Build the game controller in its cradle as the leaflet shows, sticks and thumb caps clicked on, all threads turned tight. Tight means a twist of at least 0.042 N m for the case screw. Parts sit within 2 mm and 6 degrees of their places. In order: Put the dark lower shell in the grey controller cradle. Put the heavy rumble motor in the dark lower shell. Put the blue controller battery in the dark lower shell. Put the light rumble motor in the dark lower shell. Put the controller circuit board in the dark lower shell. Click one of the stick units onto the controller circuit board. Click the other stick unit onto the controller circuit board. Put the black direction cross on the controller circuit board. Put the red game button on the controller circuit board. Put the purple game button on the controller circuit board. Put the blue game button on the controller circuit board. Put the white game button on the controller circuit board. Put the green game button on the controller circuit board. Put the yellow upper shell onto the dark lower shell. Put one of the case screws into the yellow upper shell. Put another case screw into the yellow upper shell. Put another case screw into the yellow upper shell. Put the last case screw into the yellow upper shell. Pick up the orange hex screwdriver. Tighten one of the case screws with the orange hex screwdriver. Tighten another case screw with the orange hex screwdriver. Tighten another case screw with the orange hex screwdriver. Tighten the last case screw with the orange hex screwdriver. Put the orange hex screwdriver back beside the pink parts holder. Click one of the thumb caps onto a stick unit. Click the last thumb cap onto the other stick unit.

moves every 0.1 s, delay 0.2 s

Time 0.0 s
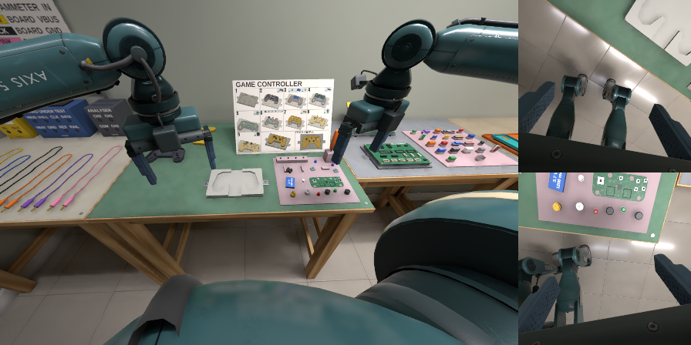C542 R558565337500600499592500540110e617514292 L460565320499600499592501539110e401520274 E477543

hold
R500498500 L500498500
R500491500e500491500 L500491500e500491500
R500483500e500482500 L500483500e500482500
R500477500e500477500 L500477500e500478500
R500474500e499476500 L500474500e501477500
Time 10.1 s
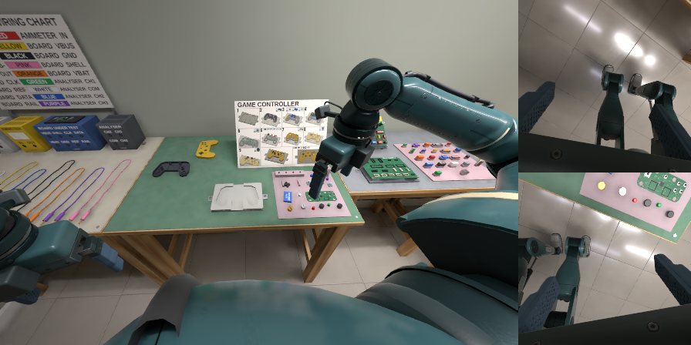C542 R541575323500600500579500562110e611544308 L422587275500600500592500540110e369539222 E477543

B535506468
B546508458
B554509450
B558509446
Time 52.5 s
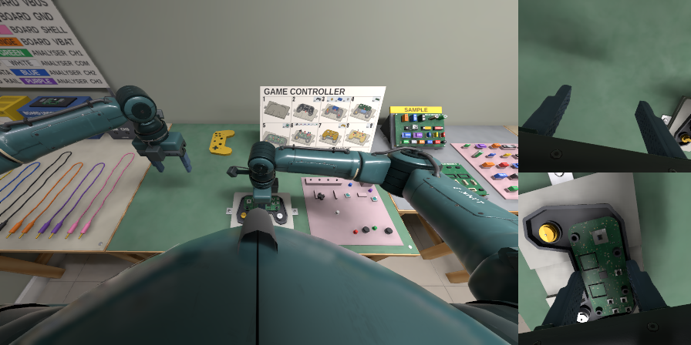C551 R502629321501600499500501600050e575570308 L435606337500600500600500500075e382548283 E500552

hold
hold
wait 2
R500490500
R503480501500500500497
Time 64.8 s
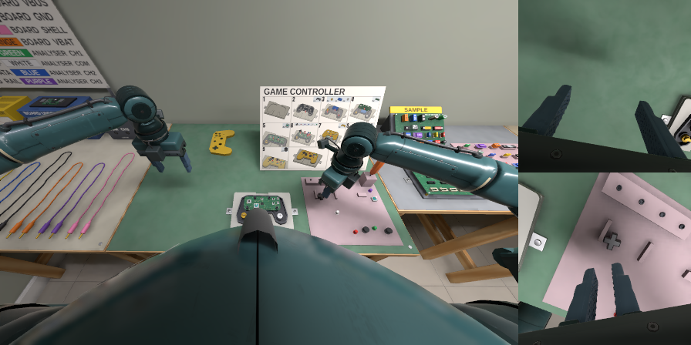C551 R556618325500600500578500562018e618559284 L435606337500600500600500500075e381548283 E500552

R554501506500523500500
R554501506500519500500
R551503505500515499500
R543506504500511499500
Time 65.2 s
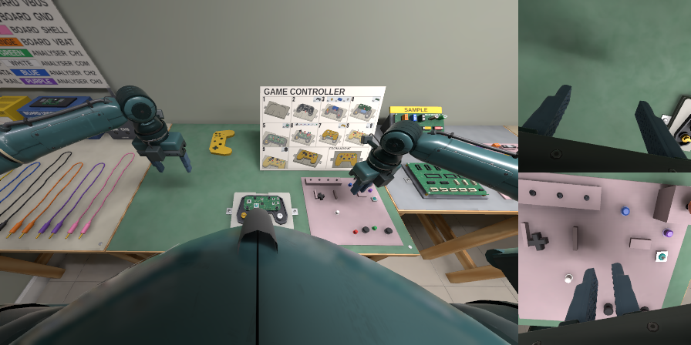C551 R580619328500600499596500528018e627554271 L435606337500600500600500501075e381548283 E500552

R527511502500506500500
R511514501500502500500
R502509501
R500503500
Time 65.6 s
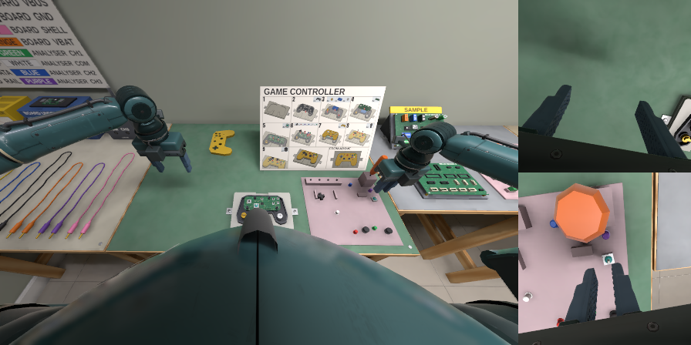C551 R598621330500600499599500510018e630551265 L435606337500600500600500501075e381548283 E500552

hold
hold
hold
R499506500500499500495
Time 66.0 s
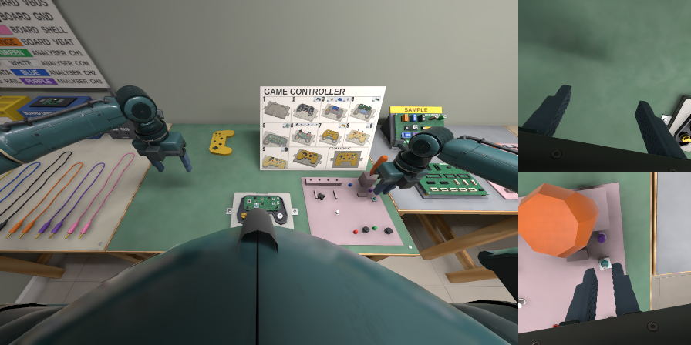C551 R599624330500600499599500510018e630551265 L435606337500600500600500501075e382548283 E500552

R499512500
R500514500500499501500e499501502
R500514500
R500511501
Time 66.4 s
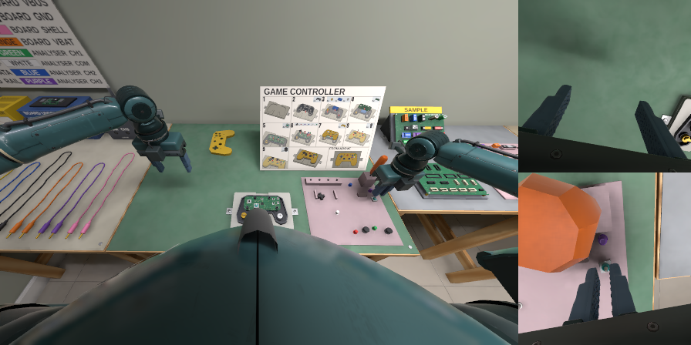C551 R599627330500600499599500511013e630552265 L435606337500600500600500500075e382548283 E500552

R500509500
hold
R500502500
R500500500500500500487
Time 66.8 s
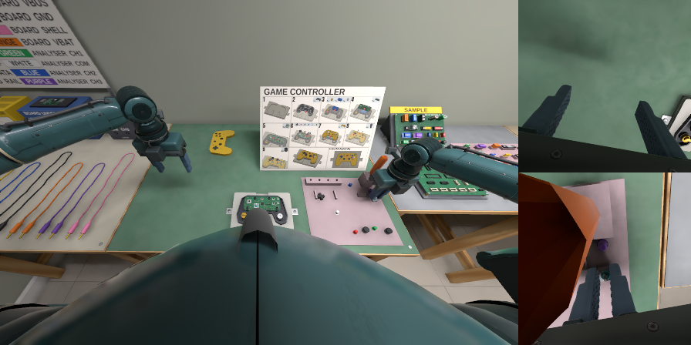C551 R599632330499600499599501512013e629553266 L435606337500600500600500500075e382548283 E500552

hold
hold
hold
hold
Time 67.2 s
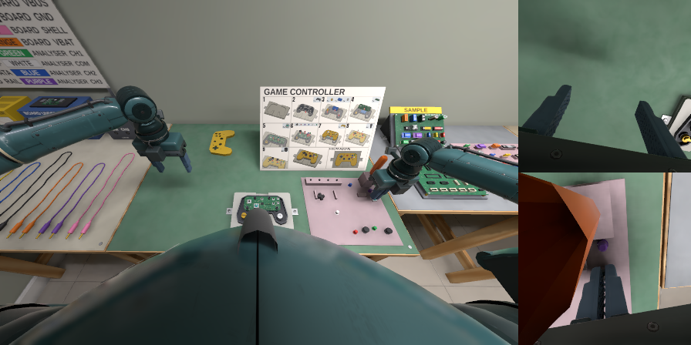C551 R599632330499600499599501512003e629554266 L435606337500600500600500500075e382548283 E500552

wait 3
R499492500
R496483499
R482479496
R466482491500501500500
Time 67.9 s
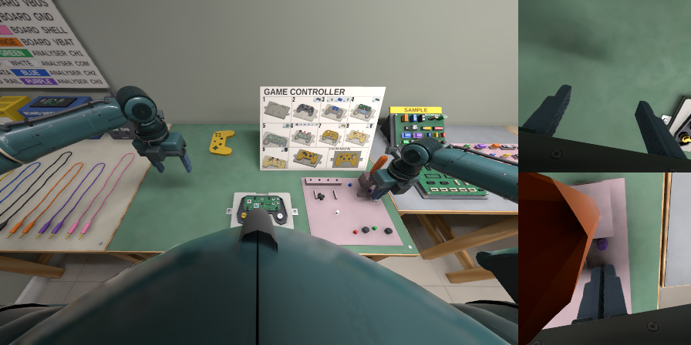C551 R599629330499600499599501512002e630552265 L435606337500600500600500500075e381548283 E500552

R454488488500502500500
R448494487500502500500
R446497487500502500500
R446498487500502501500e487512522
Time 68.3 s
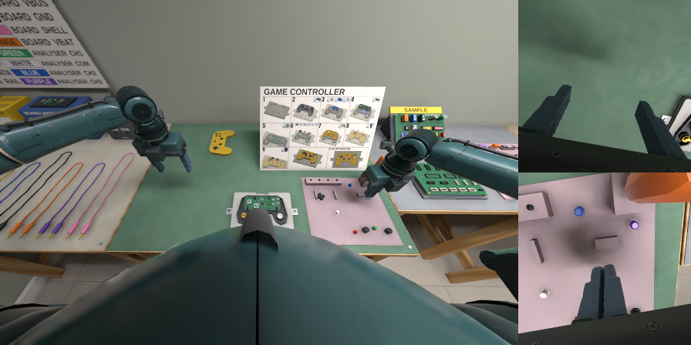C551 R586623327500600499599500510002e629553267 L435606337500600500600500501075e382548283 E500552

R446498488500502501500e483513526
R446498490e478515530
R445498493500501500500e472518533
R444497497500502500500
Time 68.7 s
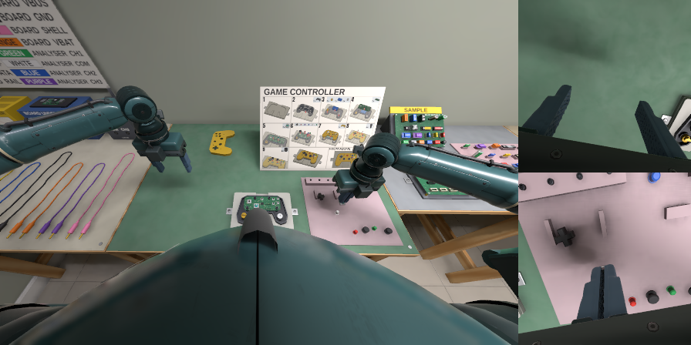C551 R562622321500600500600500507002e623559277 L435606337500600500600500500075e382548283 E500552

R444497500500502501500
R445498502500502501500
R445498503500502501500
R446498503500502500500
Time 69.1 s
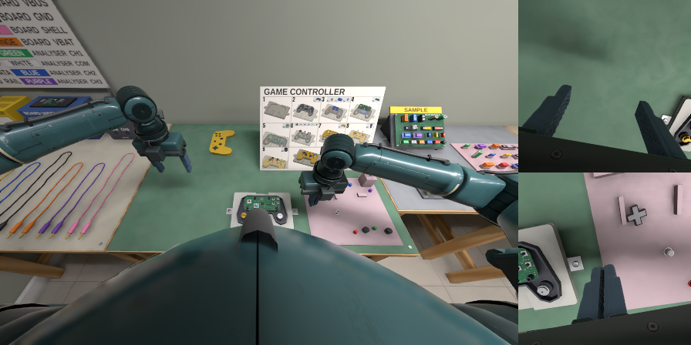C551 R538620318500600500600500505002e608567292 L435606337500600500600500500075e382548283 E500552

R449499503
R455502503500501501500e459505517
R472509502500501501500e475504508
R489514501
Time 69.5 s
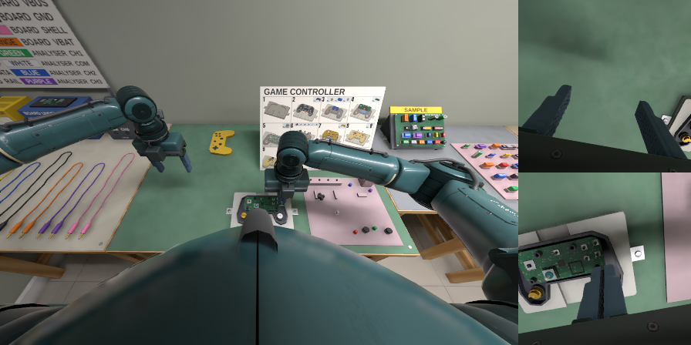C551 R514620319500600499600500503002e587572303 L435606337500600500600500500075e382548283 E500552

R498510500
hold
R500500500
hold
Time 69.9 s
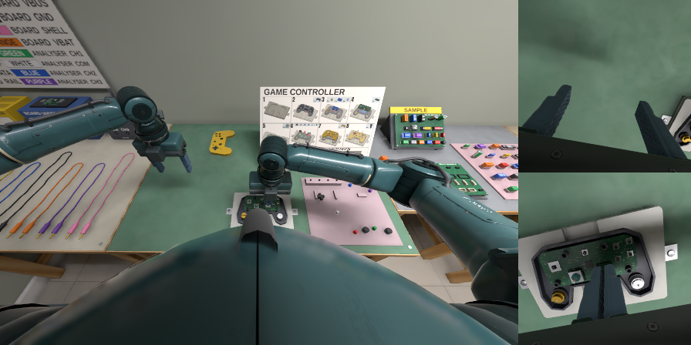C551 R506624320499600499600501502002e580574305 L435606337500600500600500500075e381548283 E500552

hold
R500502500500500499500
R500504500
R500504500
R500503500
R500504500
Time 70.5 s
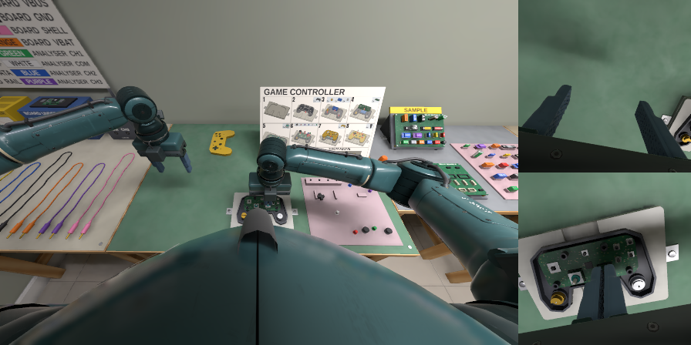C551 R507625320500600499600500502002e580574305 L435606337500600500600500500075e382548283 E500552

R500505500
R500504500
R500506500
R500508500
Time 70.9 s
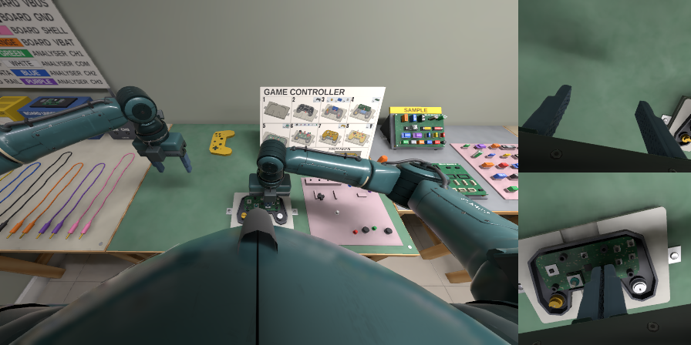C551 R506626320500600499600500502002e580575304 L435606337500600500600500500075e382548283 E500552

R500509500
R501511500
R501513500
R501514500
R501515499
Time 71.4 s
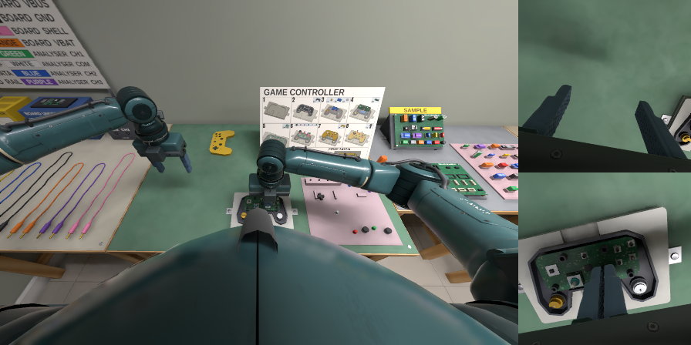C551 R506627320500600499600500502002e580575305 L435606337500600500600500501075e382548284 E500552

R500515500
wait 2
R500511500
R500508500
R500504500
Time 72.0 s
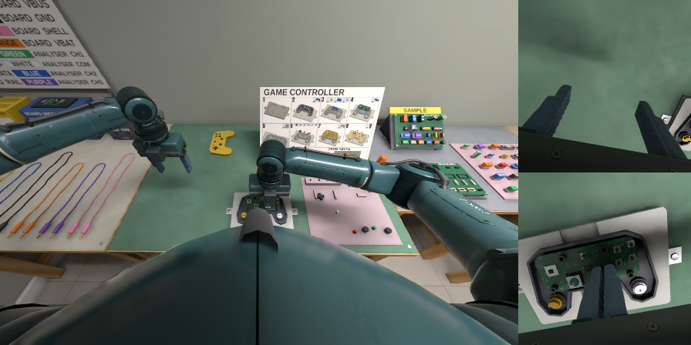C551 R506627320500600499600500502002e580575305 L435606337500600500600500500075e381548284 E500552

R500500500
R500498500
R500497500
hold
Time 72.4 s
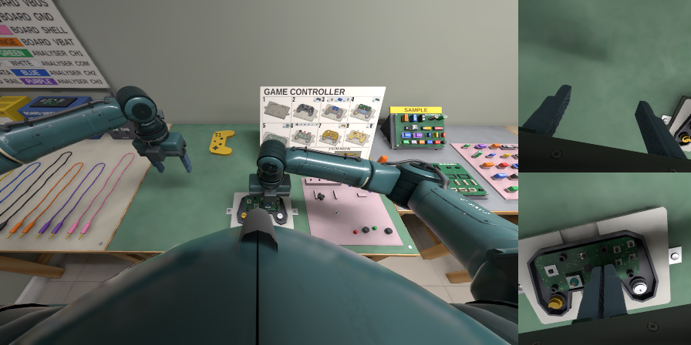C551 R507626320500600499600500502002e580575304 L435606337500600500600500500075e382548283 E500552

hold
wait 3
R500501499
R500502499
R500502500
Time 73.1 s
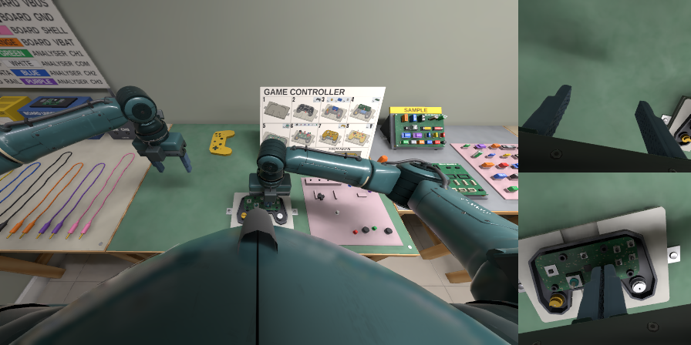C551 R507626320500600499600500502002e580575304 L435606337500600500600500501075e382548283 E500552

R500502500
hold
R500500500500500500510
hold
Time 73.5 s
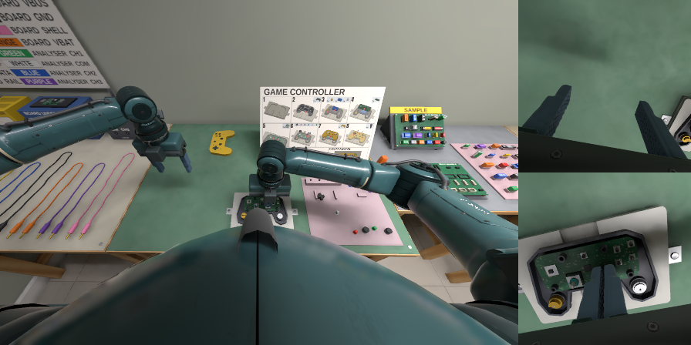C551 R507627319500600499600500502002e580575304 L435606337500600500600500501075e382548283 E500552

hold
hold
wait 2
R501491500
R503482501500501500503
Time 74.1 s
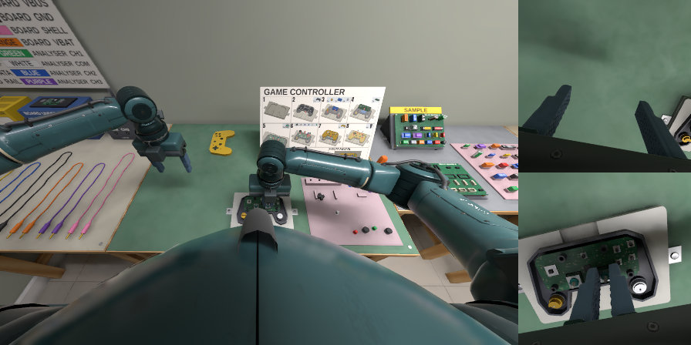C551 R507627320500600499600500502012e580575304 L435606337500600500600500500075e382548283 E500552

R515480503500508500500
R529483506500517500508
R540491509500530500500e533494488
R546499511500540500507
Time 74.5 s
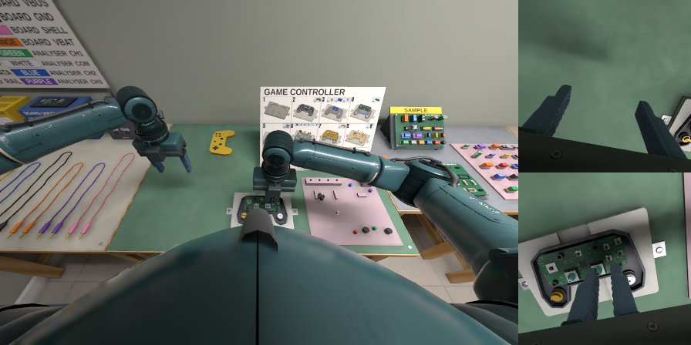C551 R511619321500600499600500493020e583573304 L435606337500600500600500500075e382548283 E500552

R546502511499545500500
R544503510499547500506
R545503509500547499500
R546503510500545499503
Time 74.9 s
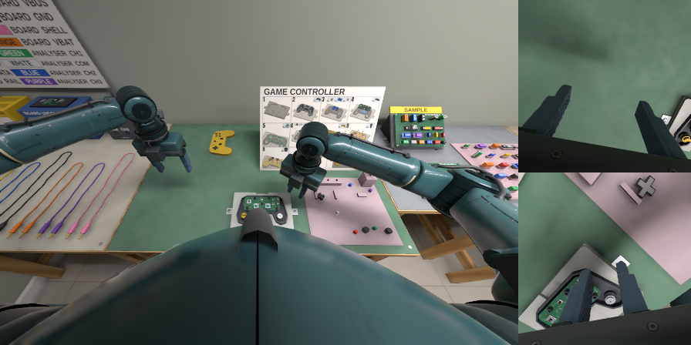C551 R530618325499600499578500437032e597572297 L435606337500600500600500500075e381548283 E500552

R543505510500537499500e524494480
R538508508500527499500
R524512505500514500500
R510514502
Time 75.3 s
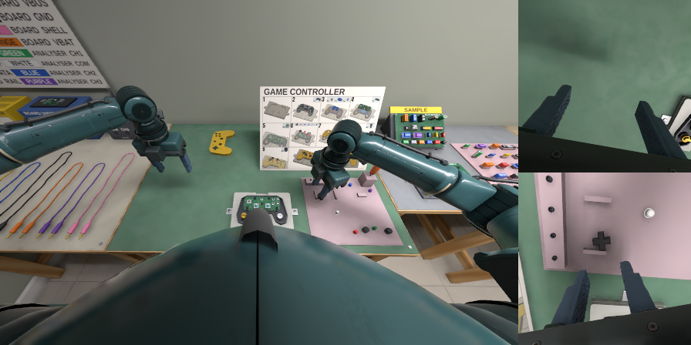C551 R551621330500600499523499403037e611570286 L435606337500600500600500500075e381548283 E500552

R503510501
hold
hold
hold
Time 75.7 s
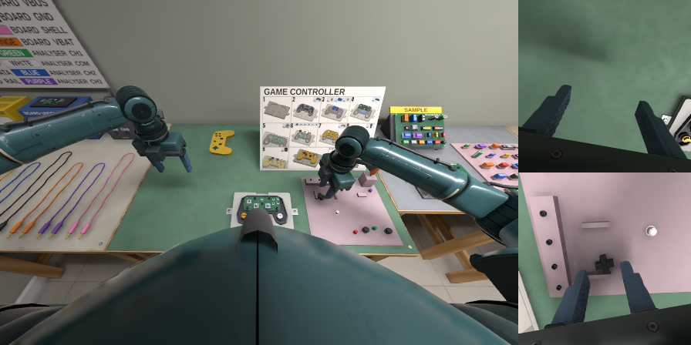C551 R554625331500600499519499402037e612571284 L435606337500600500600500501075e382548283 E500552

hold
R499505500500501500494
R500511500
R500514500
R500514501
R500512500
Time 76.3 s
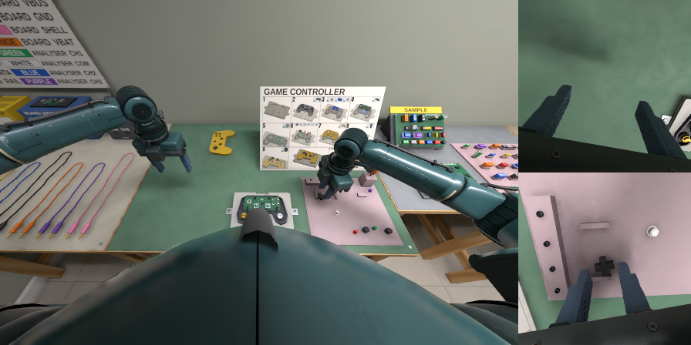C551 R554627331500600499519499402031e612572284 L435606337500600500600500500075e382548283 E500552

R500509500
R500504500501500500500
hold
R501500500
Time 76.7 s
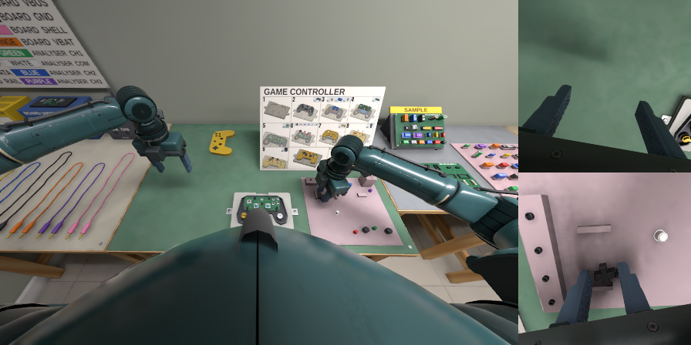C551 R554632331500600499519499402031e611574283 L435606337500600500600500500075e382548283 E500552

hold
R500500500500500500490
hold
hold
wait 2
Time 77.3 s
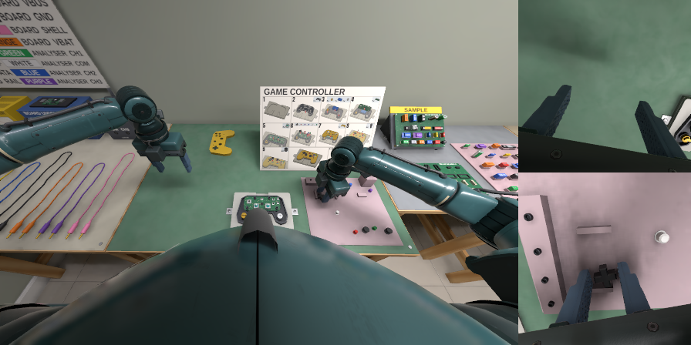C551 R554633331500600500519500402031e611574283 L435606337500600500600500500075e382548283 E500552

hold
hold
hold
R500491500
R497482500500499500500
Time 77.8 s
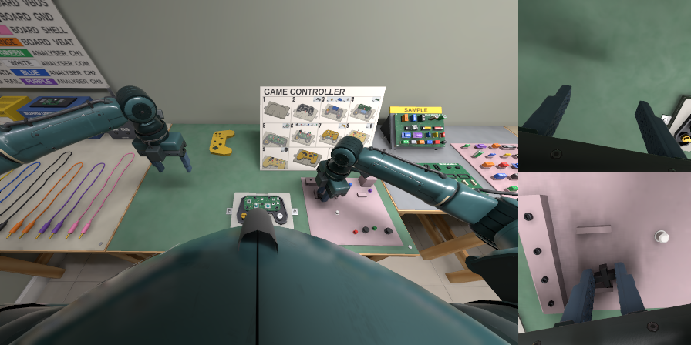C551 R554633331500600500519500402024e611574283 L435606337500600500600500500075e382548283 E500552

R486476499500495500500
R472475497500490500500
R459482496500480500500e478500524
R450492495499470500500e470502528
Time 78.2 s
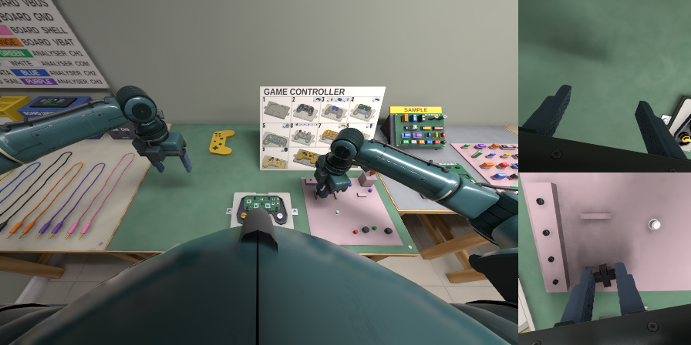C551 R550625331500600500524500403024e611573285 L435606337500600500600500501075e381548283 E500552

R446495494500462500500e465503528
R445496494500458501500e462501527
R445496494500456501500
R445496495500457501500
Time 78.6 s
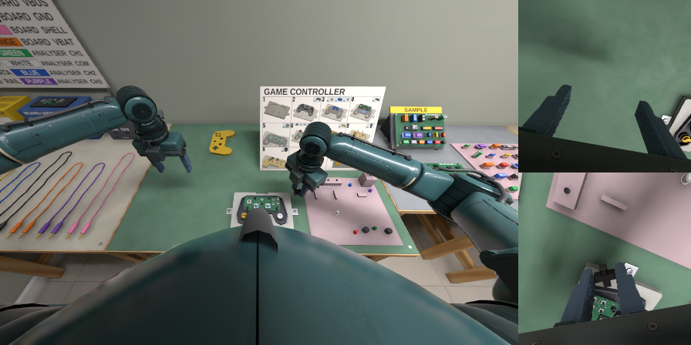C551 R528620328500600500567500426024e598573296 L435606337500600500600500500075e382548283 E500552

R445496495501460500500
R447496494501465500500
R454502495500474501500
R463508496500483501500
